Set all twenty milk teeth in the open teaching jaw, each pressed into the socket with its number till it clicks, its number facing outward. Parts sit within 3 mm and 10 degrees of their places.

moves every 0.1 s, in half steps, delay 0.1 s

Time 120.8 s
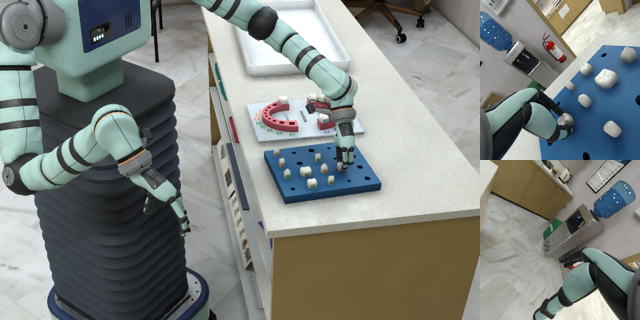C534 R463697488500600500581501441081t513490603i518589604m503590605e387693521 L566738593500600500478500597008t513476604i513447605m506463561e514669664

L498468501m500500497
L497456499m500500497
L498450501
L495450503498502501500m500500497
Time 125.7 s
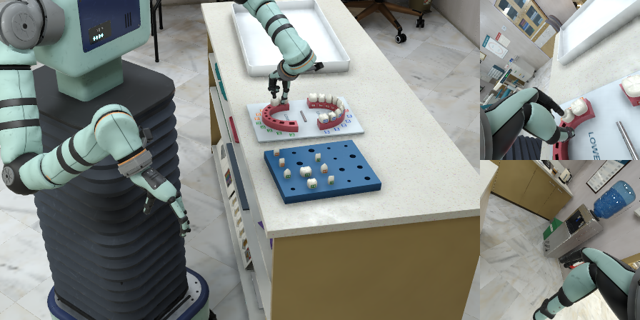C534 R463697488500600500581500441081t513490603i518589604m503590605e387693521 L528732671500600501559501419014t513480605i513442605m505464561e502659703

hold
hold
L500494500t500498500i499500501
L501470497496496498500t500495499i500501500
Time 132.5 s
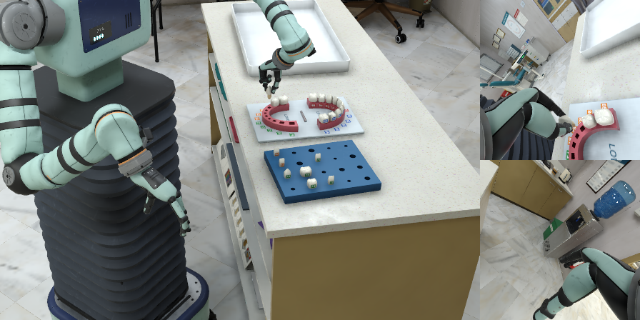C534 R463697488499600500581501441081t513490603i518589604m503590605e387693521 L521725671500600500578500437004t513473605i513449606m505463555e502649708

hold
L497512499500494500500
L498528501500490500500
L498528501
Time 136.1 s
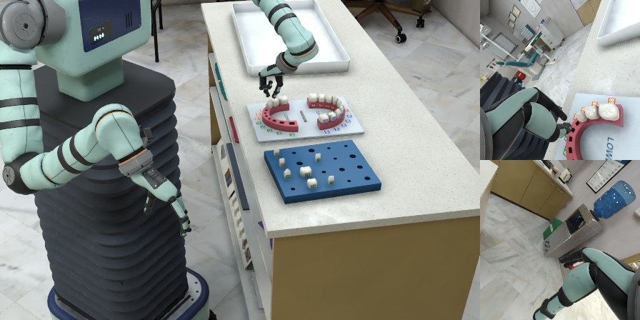C534 R463697488500600500581500441081t513490603i518589604m503590605e387693521 L521725662501600500596499472006t513475604i513449605m506463558e504652705

L502496428498418501500m500500502
L502496428500418500500e490522500
L500498428499418498500
L500498428497416499500m500500502
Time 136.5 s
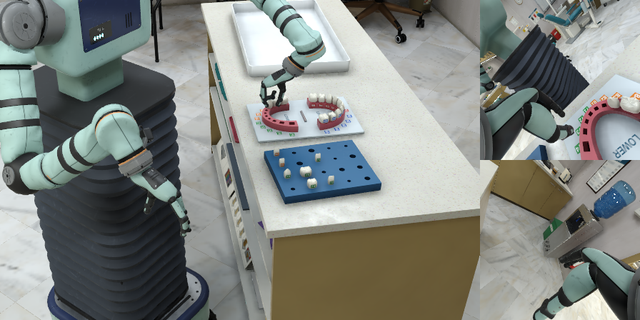C534 R464697488499600500581501441081t513490603i518589604m503590605e387693521 L522725646500600501594500534010t513477605i513445605m506463560e503656704

L500496428497416499500
L501496430499418498500
L501498430499418498500
L500498428497416499500
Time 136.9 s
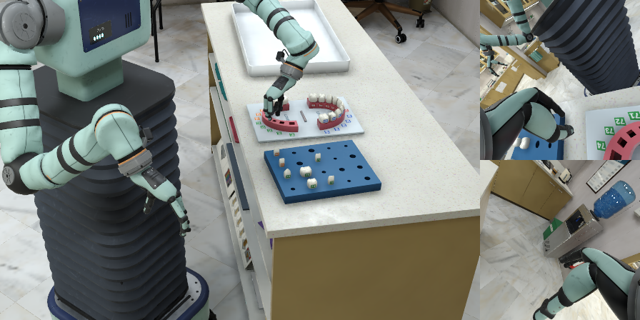C534 R463697488500600500581501441081t513490603i518589604m503590605e387693521 L523725630500600502556499583010t513477605i513445605m506463562e500659705

L501498430498418497500
L500498435498424497500e491528490
L499496441496434498500e487540485
L499500455496450498500
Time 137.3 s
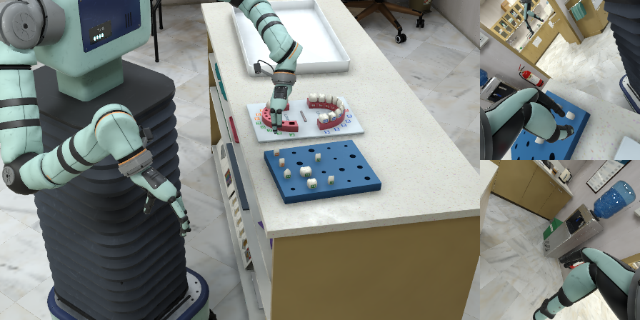C534 R463697488499600500581501441081t513490603i518589604m503590605e387693521 L523725615500600501500499600010t513477605i513445605m506463562e498665703

L499506469499464498500
L497510485499482498500
L497508495
L498504501
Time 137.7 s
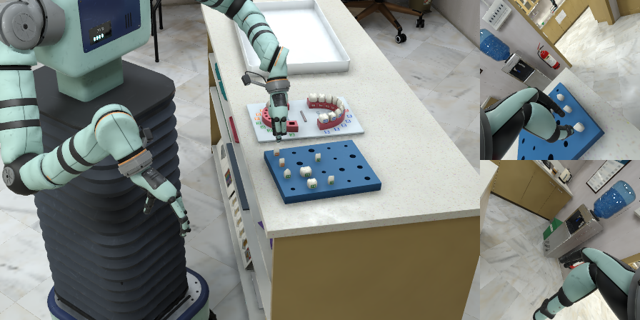C534 R463697488500600500581501441081t513490603i518589604m503590605e387693521 L523727610500600500478500598010t513477605i513445605m506463562e496671701

L498500501
hold
hold
L498516501
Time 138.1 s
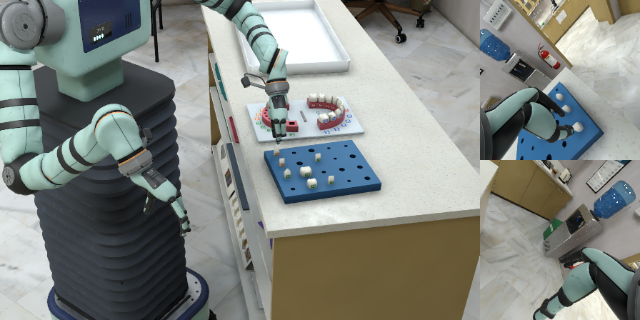C534 R463697488500600500581501441081t513490603i518589604m503590605e387693521 L523728610500600500478500598010t513477605i513445605m506463562e496671701

L498534501
L498538501
L498534501502498499500t500496500i500501501
L498524501t500494500i500503501
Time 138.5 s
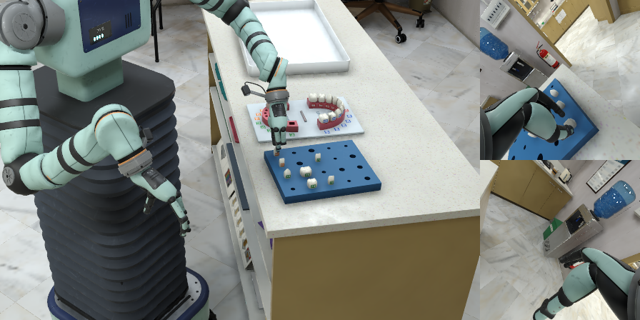C534 R463697488499600500581501441081t513490603i518589604m503590605e387693521 L523736610500600500477500597009t513476605i513445605m506463562e494675699

L498514501500500500500i500504500
Lt500495500i500507500
Lt500495500i501507500
L497498499t500498499i500503499
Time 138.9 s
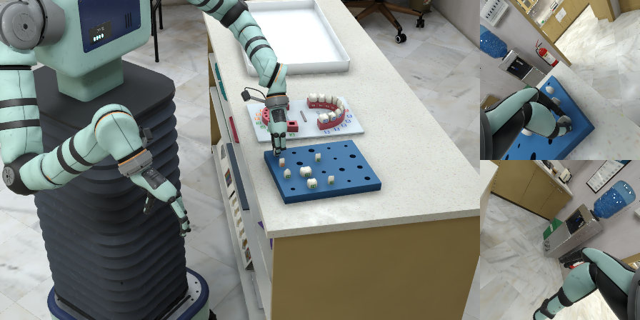C534 R463697488500600500581501441081t513490603i518589604m503590605e387693521 L523738610500600500477500597002t513471605i513449607m506463562e494675698

L497498499t500493497i501506497m500500499
L498490501t501492497i501507497m500500497
L498480501t501491497i502508497
L498468501t501492498i501508498m500500497
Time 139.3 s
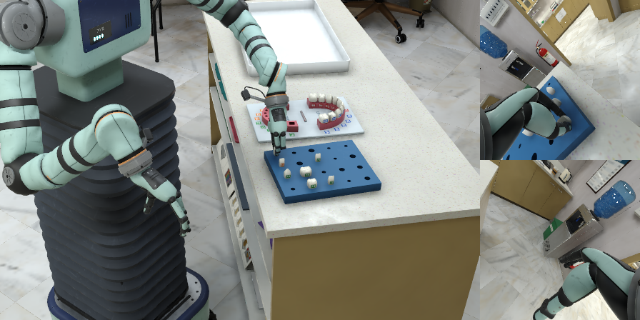C534 R463697488499600500581501441081t513490603i518589604m503590605e387693521 L523736610500600500477500597001t513471604i513450605m506463559e494675699

L498458501m500500497
L497450499
L499450503500504500500
L498460516500518500500m500500497
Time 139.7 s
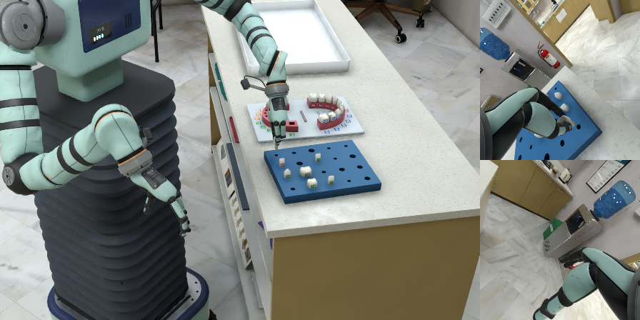C534 R463697488500600500581501441081t513490603i518589604m503590605e387693521 L523727610500600500479500598001t513470605i513450606m506463557e497669701

L496472534500536500500e517452522
L492482556501560502500e515444526
L492488573501578502500e512448521
L494492577498584501500
